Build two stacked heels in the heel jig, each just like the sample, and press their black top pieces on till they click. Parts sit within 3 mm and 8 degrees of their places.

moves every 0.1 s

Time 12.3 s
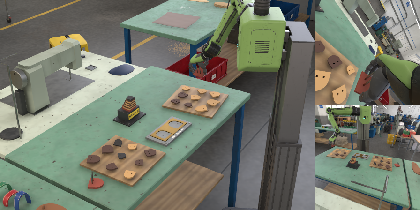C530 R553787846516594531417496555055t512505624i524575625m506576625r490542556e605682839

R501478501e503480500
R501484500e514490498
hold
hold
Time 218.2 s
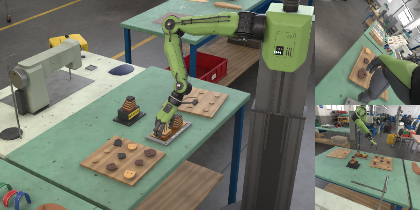C530 R504794697485597518437505422069t515505624i523589625m507589626r490540566e516691761

B529502570
B528502566
B525501559
B520501547
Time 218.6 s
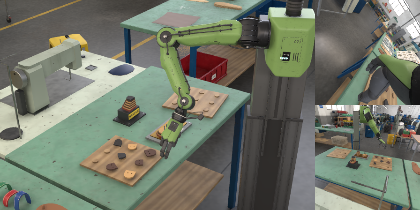C530 R509794661482597515453505412069t515505624i523589625m507589626r490540566e509690725

B514501534
B507500518
hold
R500500503
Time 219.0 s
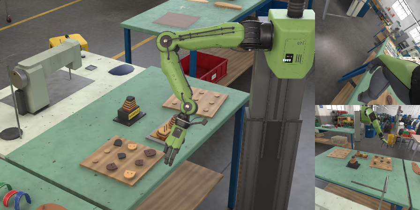C530 R512794652481597514457505410069t515505624i523589625m507589626r490540566e508690712

hold
hold
hold
R495504495499497499500
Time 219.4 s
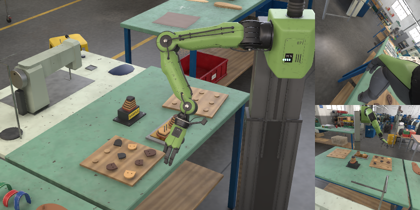C530 R512794652482597514458505410069t515505624i523589625m507589626r490540566e508691713

R489507491498493497500
R479509487497488495500
R471510485495484493500
R466511494495482493500
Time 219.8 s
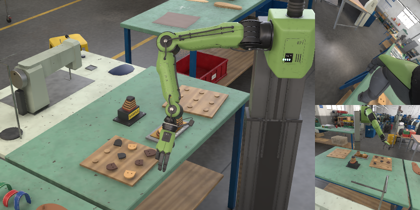C530 R502798647488599506476503403069t515505624i523589625m507589626r490540566e509692714

R466512509497483493500
R467512527498485493500
R470511542498486492500
R478511554498489492500
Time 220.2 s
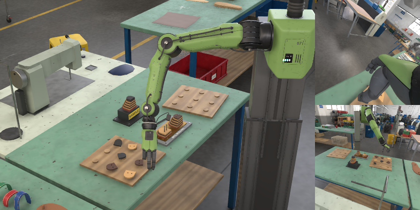C530 R488803660498600501499501400069t515505624i523589625m507589626r490540566e510695718

R486510561499492492500
R494509563499495493500
R500507560499498493500
R503506546499499495500
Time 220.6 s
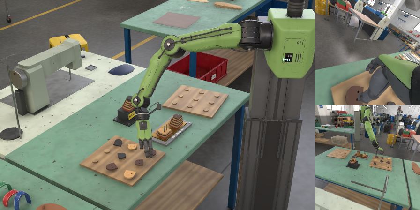C530 R486807686509600499505499400069t515505624i523589625m507589626r490540566e515700728

R502504528499499498500
R501502512
R501501503
hold
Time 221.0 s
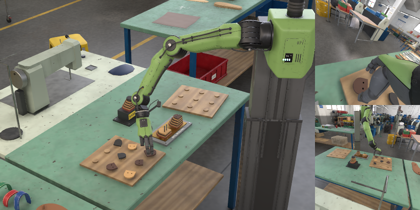C530 R487808691509600499506498400069t515505624i523589625m507589626r490540566e517702731

hold
R501509500500502504500
R501517501500504507500
R501518500499504507500
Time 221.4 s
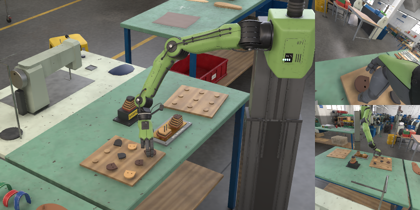C530 R487812692503600498502498400069t515505624i523589625m507589626r490540566e518705733

R501514500499503506500
R500508500
R500502500
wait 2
Rt500504500i500496500m500496500
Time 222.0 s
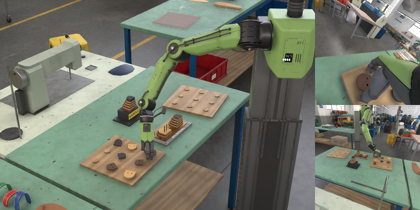C530 R487815691499600497501497400069t515505624i523589625m507589626r490540566e520708734

Ri500495500m500495500
Rt500504500i500495500m500495500
Rt500504500i500495500m500495500
Rt500504500i500495500m500495500
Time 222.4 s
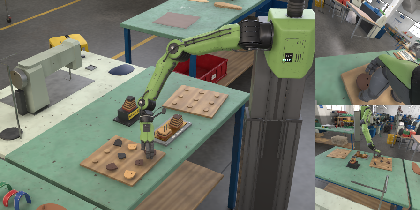C530 R487815691499600497501497400059t515509625i523583625m507583626r490540566e520708734

Rt500504500i500495500m500494500
Rt500504500i500495500m500494500
Rt499499500i500495500m500499500
Ri500495500
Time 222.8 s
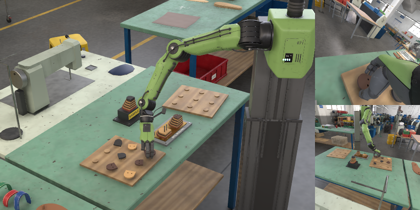C530 R487815691499600497501497400050t515512625i523576625m507577626r490540566e520708734

Ri500495500
Ri500495500
Ri500495500
Rt500502500i500499500m500499500
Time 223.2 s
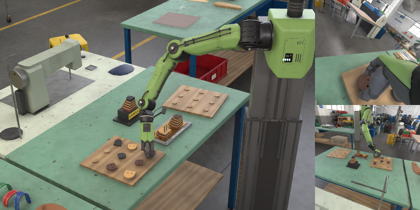C530 R487815691499600497501497400050t515510625i523571626m507579626r490540566e520708734

Rt501514499i500495499m500493498r500500499
Rt502526496i499490497m499488496r500500497
Rt503533492i498484495m499485495
Rr500500497
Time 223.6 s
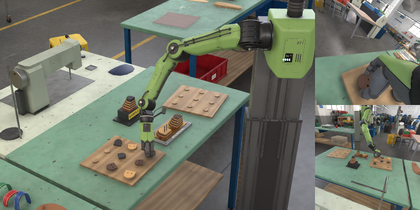C530 R487815691499600497501497400044t515515624i523571625m506575624r490540563e520708734

Rt502532492i498481495m500485496r500500497
hold
Rr500500497
hold
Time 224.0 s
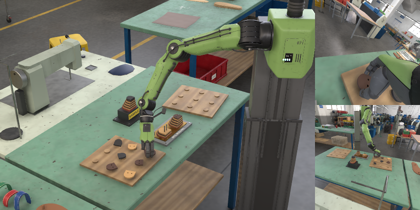C530 R487815691499600497501497400043t515514624i524571625m507574625r490540560e520708734

Ri498482495r500501497
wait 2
Rr500501499
hold
R500497500501500499500
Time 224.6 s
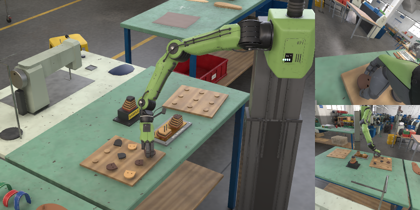C530 R487815691499600497501497400043t515514624i524571625m507574625r490542557e520708734

R498480500501497492500m499486496r500501499
R497461499501493484500
R496449499500489480500
R498448499498488480500
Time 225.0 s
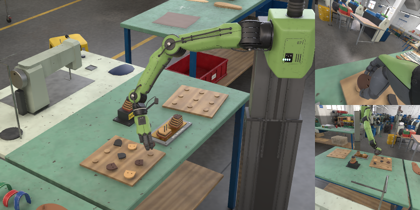C530 R486801691518598499510497401043t515514624i524571625m506574625r490543556e514699728

R500465500498492487500
R501486501
R502497501500499499500
hold
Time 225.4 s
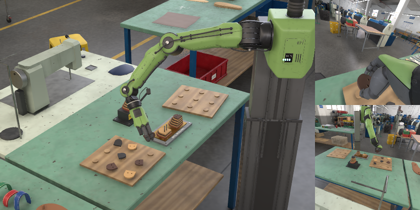C530 R487793691529596499516494402043t515514624i524571625m506574625r490543556e512696725

hold
B503500497
B510500492
B517500485
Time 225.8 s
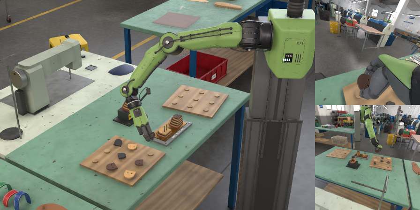C530 R486792692529596499516494401043t515514624i524571625m506574625r490543556e512696724

B524500479
R499500499 B531499474
B537499468
R500500500 B543499464
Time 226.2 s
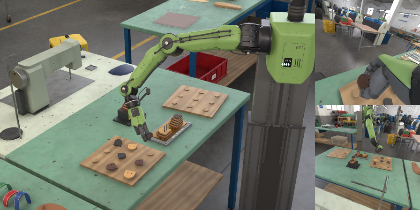C530 R483792691529596497508494400043t515514624i524571625m506574625r490543556e512696722

B549498459
B554498453
B558497449
B562497445
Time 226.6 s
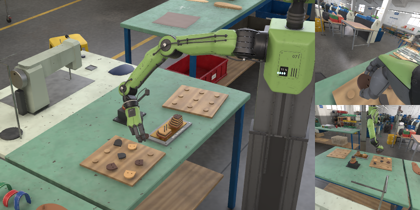C530 R479792689528596493494494400043t515514624i524571625m506574625r490543556e511696716

B565497443
B568496441
R500500500 B571496438
B572496438
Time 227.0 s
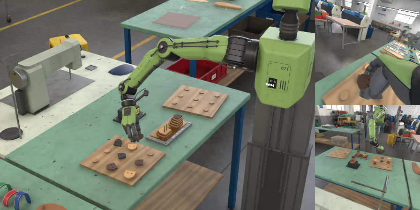C530 R472792689527596488476494403043t515514624i524571625m506574625r490543556e509696709

B573496437
B573495436
B572495437
B570496440
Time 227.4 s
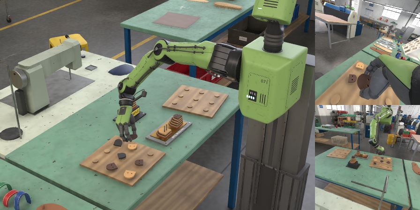C530 R465792690524596483457494410043t515514624i524571625m506574625r490543556e505696702

B568496443
B565496443
B562496446
B558497451
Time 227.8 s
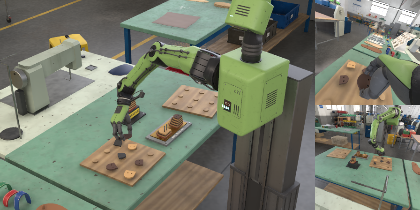C530 R459792691521596479442494418043t515514624i524571625m506574625r490543556e501696697

R500500501 B554497455
B549497458
B543498463
B537498470
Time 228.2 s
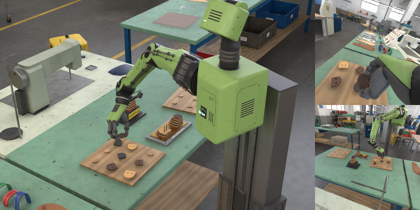C530 R454792693518596476432494427043t515514624i524571625m506574625r490543556e497696693

R501500500 B530498475
B523499481
R501499500 B517499489
R500499499 B510499493
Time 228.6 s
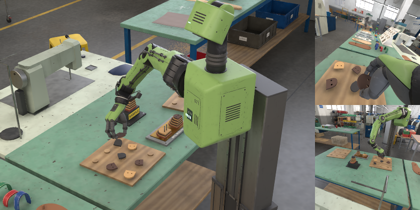C530 R452793694516596475428494431043t515514624i524571625m506574625r490543556e494696691

B503499496
B498499490
B494499478
R503500502t501532492i498481495m500487497 B491499462
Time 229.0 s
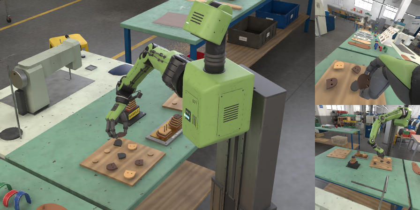C530 R454792696516596475426495433043t515514624i524571625m506574625r490543556e497696693

B488500449
B486500439
R502499501 B483500432
B482501425
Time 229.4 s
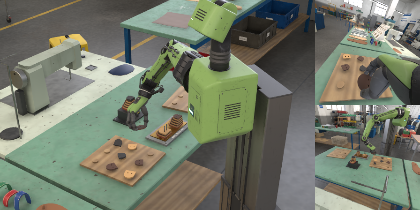C530 R479793713511596473417494445043t513515624i524571626m507575625r490543556e520696702

R501500500500501500500 B480501418
Rt504532492m499485496 B480501416
B480501416
B480501417
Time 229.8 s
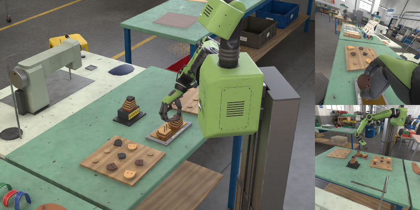C530 R518793730505596471406494466043t513514624i524571626m507575626r490543556e555697710

B481501423
B483501430
R499499499 B485501439
B488501451
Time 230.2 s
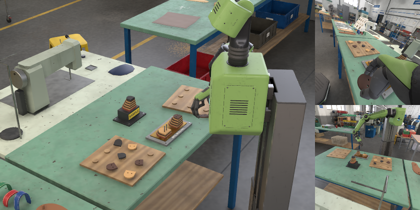C530 R554793736499595470401494486043t514514624i524571626m506575626r490543556e587697710

R498499499t505532492m500486496 B491500465
B495500479
R497500499
R497500500
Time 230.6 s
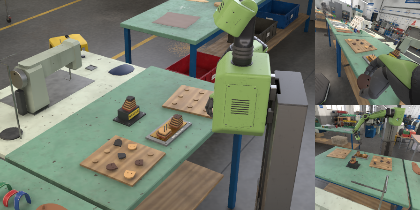C530 R568792737496595470400494493043t516514624i524571626m507574625r490543556e598697708

R497500500500499500500
hold
hold
hold
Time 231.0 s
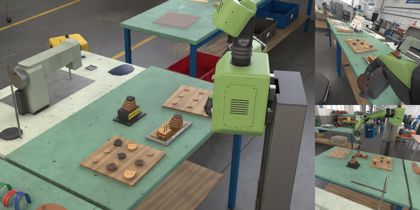C530 R566792737497596471401494492043t516514624i524571626m507574625r490543556e598696708

hold
R491501506502502500500
R481502513505504501500
R467502523508507502500
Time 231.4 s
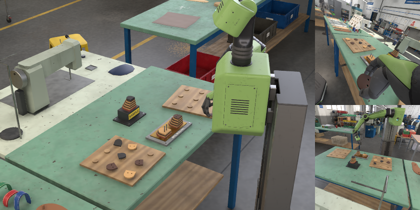C530 R562793739495596474400494494043t516514624i524571626m507574625r490543556e596697708

R457500530511510502500
R451499535512514503500
R450499537513517504500t502533492
R452499538513522505500
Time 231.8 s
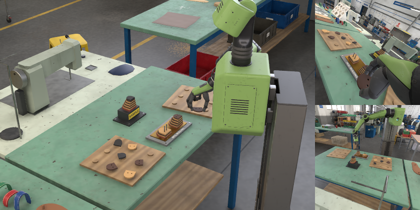C530 R542793754488599492401489513043t516514624i524571626m507574625r490543556e592698710

R455500537512527506500
R461501534510530506500
R467501530508532506500
R472501525506533506500
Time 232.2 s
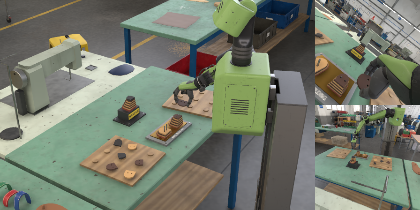C530 R525792770482597513416478550043t515514624i524571626m507574625r490543556e589705708

R476501519504533507500
R480501514502533507500
R483501509500532507500
R484501503499532507500
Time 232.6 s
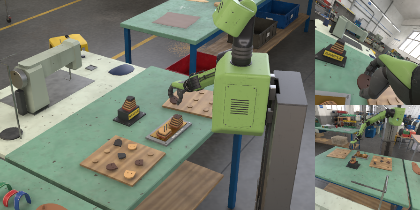C530 R517793776482595525451470582043t515514624i524571626m507574625r490543556e586715705

R485500497498533506500
R486500491497532505500
R488499485495532505500
R489499477494532504500
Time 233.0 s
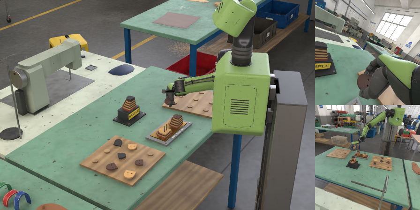C530 R511793773486595527498472596043t515514624i524571626m507574625r490543556e577726700

R490500470492531503500
R490501462491531502500
R490502455489531500500
R492504447488529498500
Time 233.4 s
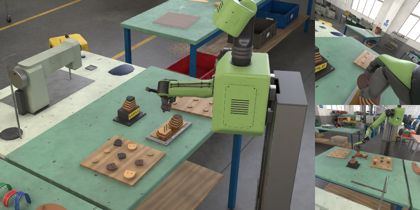C530 R507794757494598519543485589043t515514624i524571626m507574625r490543556e565735694

R493507443487526496500
R495510449488521496500
R496512460490516496500
R499512477494509498500
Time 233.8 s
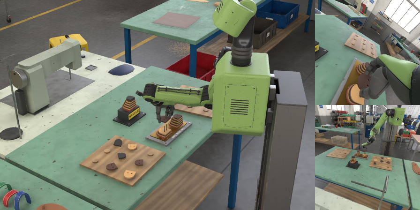C530 R504797735502600503569496572043t515514624i524571626m507574625r490543556e554742686

R500510492
R501506500499500500500
hold
hold
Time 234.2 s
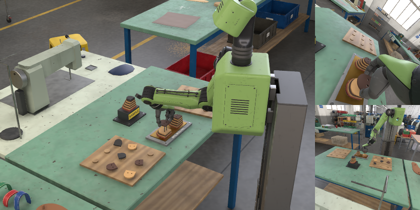C530 R504800733503600501571497570043t515514624i524571626m507574625r490543556e552742684

hold
R500502499
R501504500499501500500
R501504500
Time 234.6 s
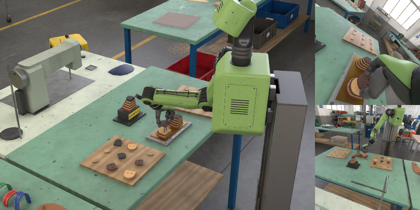C530 R505801733503600500571498570043t515514624i524571626m507574625r490543556e552742684

R500503500
R500503500
R500503500
hold
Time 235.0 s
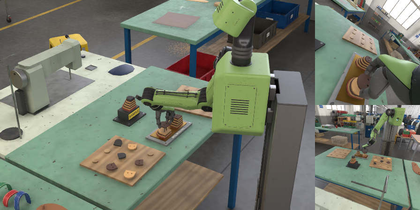C530 R505802733503600500572498570043t515514624i524571626m507574625r490543556e551743684

hold
hold
R500508500499500500500
R500515500499500501500
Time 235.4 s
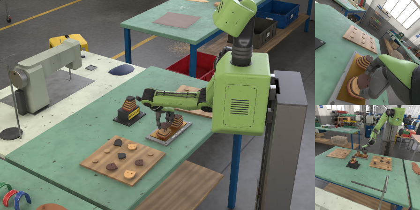C530 R505805733502600499572499570043t515514624i524571626m507574625r490543556e551743683

R500517500499501501500
R500515500499501501500
R500509500
hold
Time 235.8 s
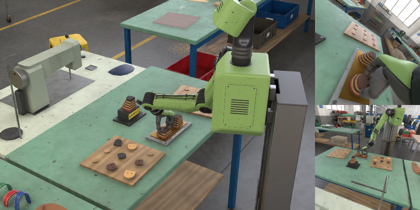C530 R505810733501600498572501569043t515514624i524571626m507574625r490543556e549743682

hold
Rt501525495i498486496m499490497
Rt500509499i499495499m500497499
Rt500499500i500501500m500501500
Rt500498500i500502500m500502500
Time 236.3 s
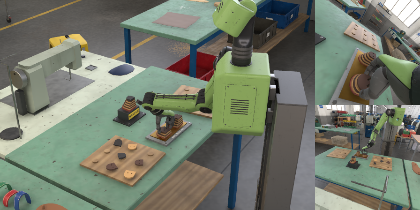C530 R505810733501600498572501569047t515512624i524572626m507576626r490543556e549743682

Rt500497500i500503500m500503500
Rt500497500i500504500m500504500
Rt500494500i500511500m500507500r500498504
Rt500498500r500497506
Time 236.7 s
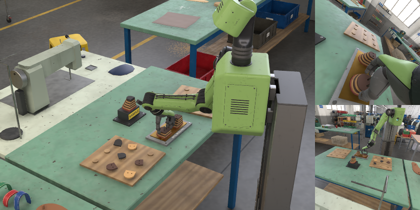C530 R505810733501600498572501569059t515507625i524580626m507582626r490541558e549743682

Rt500501500r500498508
Rm499501500
Rr500500504
R500499500
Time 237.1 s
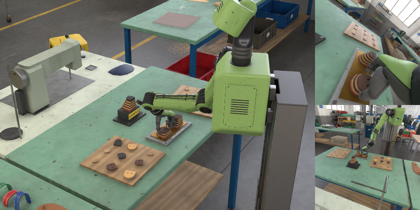C530 R505810733501600498572501569060t515509624i524584626m506584626r490540565e549743682

hold
hold
R500499500
R500495499
R499488499501499499500
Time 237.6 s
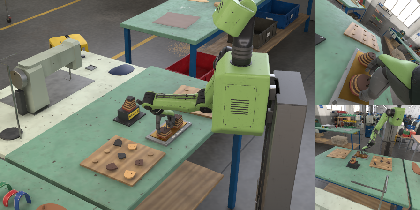C530 R505809733501600498572501569060t515509624i524584626m506584626r490540566e550743682

R498472498501498498500
R495460495501495497500
R488468487498486498500
R481482480495477499500
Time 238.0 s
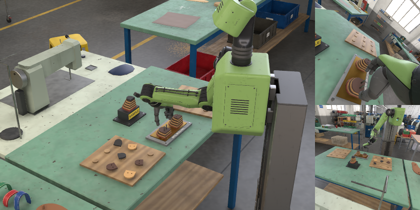C530 R502796731504600499564498576060t515509624i524584626m506584626r490540566e553742684

R478493476494473500500
R478498475494472501500
R479502474494473501500
R481505475495475501500
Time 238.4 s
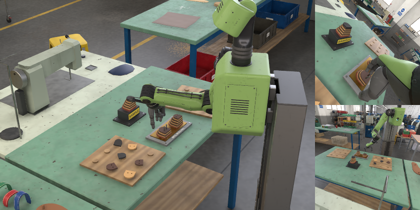C530 R493794720506600492529506596060t515509624i524584626m506584626r490540566e556745681

R488512484496484501500
R495517494498494501500
R498513498
hold
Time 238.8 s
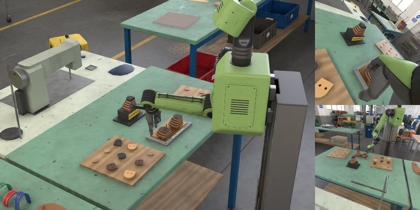C530 R490799716506599489514510598060t515509624i524584626m506584626r490540566e556747678

hold
hold
B498500504
R500500500500500500500 B492500518
